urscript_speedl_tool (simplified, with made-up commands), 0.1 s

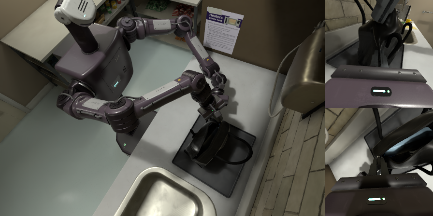R 172 805 334, 45 88 -19, -80 29 -53, 9. L 173 893 377, -18 20 -96, -98 0 19, 4. Base. Camera 1907, -11 89 45, 99 12 0

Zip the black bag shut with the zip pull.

right: speedl(in_tool([0.019, 0.069, -0.014, 0.41, 0.25, -0.91]), a=5)
right: rq_move(254)
left: speedl(in_tool([0.000, 0.000, 0.000, 0.00, 0.00, 0.00]), a=5)
left: rq_move(240)
set_base([0.000, 0.000, 0.00])
